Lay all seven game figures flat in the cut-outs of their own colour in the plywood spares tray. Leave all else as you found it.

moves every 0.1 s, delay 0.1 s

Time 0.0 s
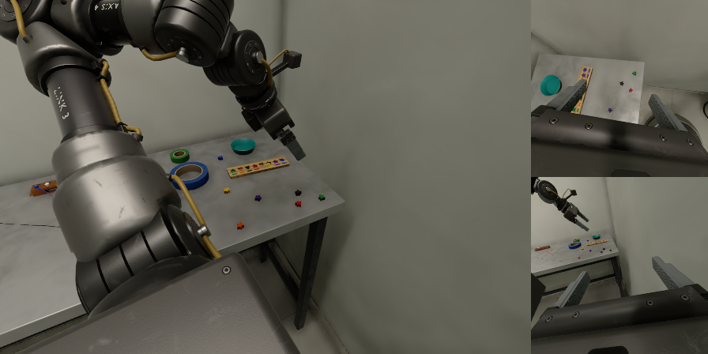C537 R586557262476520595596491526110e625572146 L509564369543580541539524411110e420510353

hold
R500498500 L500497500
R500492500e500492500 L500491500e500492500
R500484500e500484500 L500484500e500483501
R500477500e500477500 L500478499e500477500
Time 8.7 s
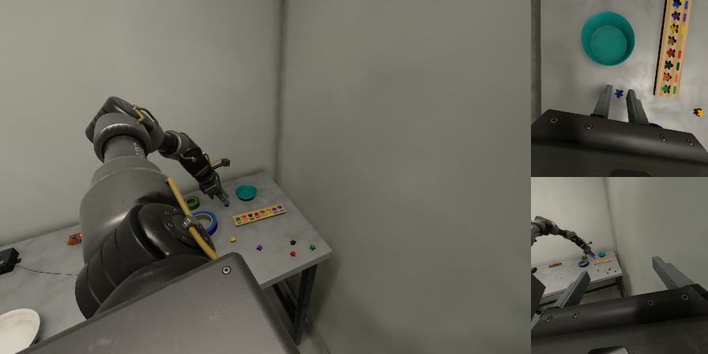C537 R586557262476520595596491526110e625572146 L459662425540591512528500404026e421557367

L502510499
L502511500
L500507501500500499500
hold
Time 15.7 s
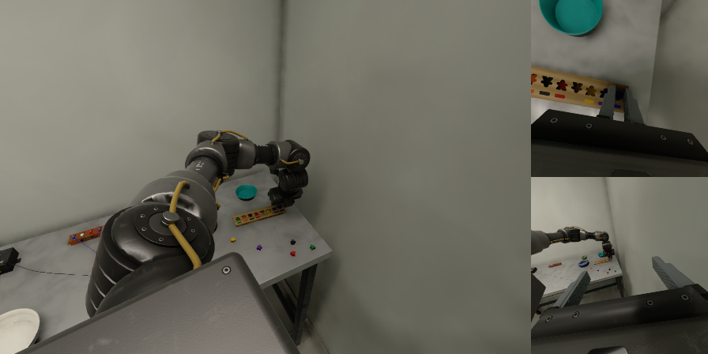C537 R586557262476520595596491526110e625572146 L510664422485590540593500536025e467579377

L500499500
L500493500
L500487498
L501486490499503500500
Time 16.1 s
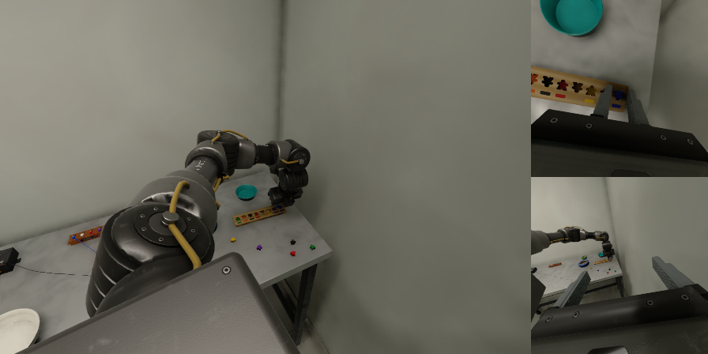C537 R586557262476520595596492526110e625572146 L510662422485590540593500536026e466577378

L503486480499507500500e491490502
L506488465500511500500e491484503
L508490452499513500500e494482503
L509494446498514500500e499483503
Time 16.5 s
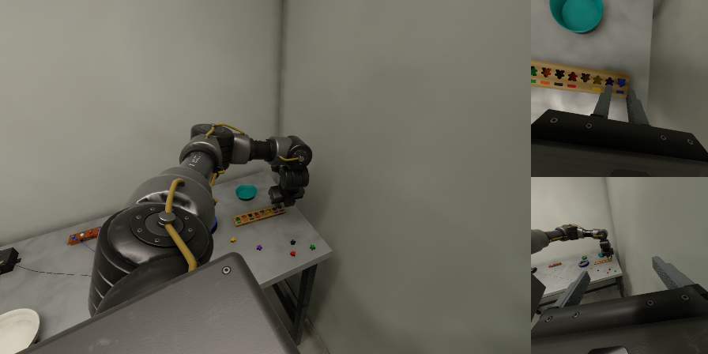C537 R586557262476520595596491526110e625572146 L512657411490590542597500524026e463572378

L509499445498514500500e507487502
L509503445499514500500e515488502
L509505446499514500500e521489502
R500500500 L508508450498513501500e526493501
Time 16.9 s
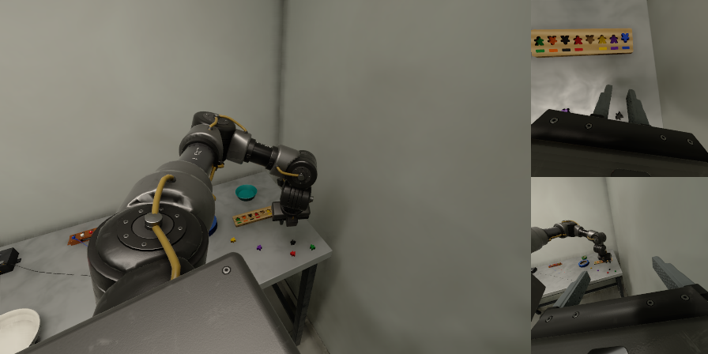C537 R586557262476520595596491526110e625572146 L516657387499591542600499504026e468566380

L506511458498512501500e526497499
L505511470499509500500e523496499
L503510482499506500500e517497498
L501506492e508499499
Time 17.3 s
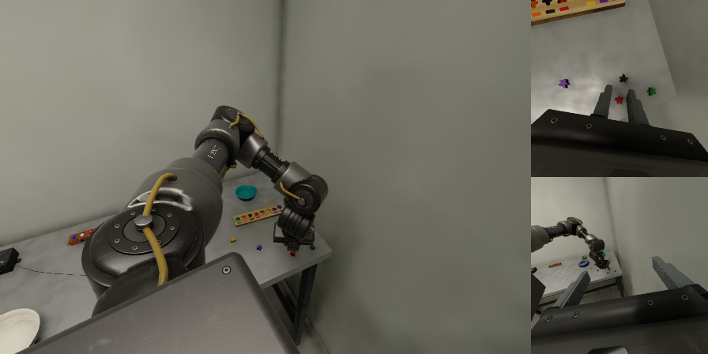C537 R586557262476520595596492526110e625572146 L518661372505592540599500488026e478565379

hold
hold
hold
hold
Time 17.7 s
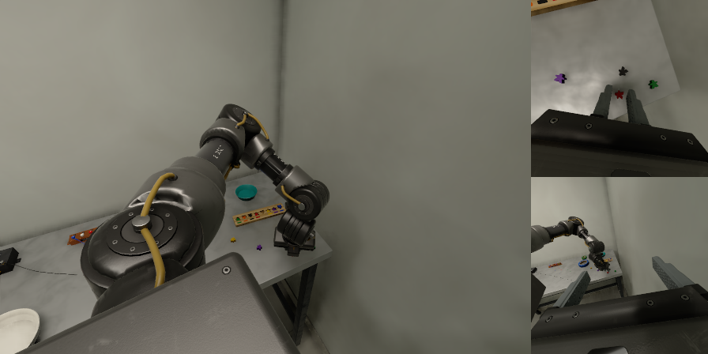C537 R586557262476520595596491526110e625572146 L518662370505592539599500487026e478565379

hold
hold
L501505500500501500500
L501509499
L501509499
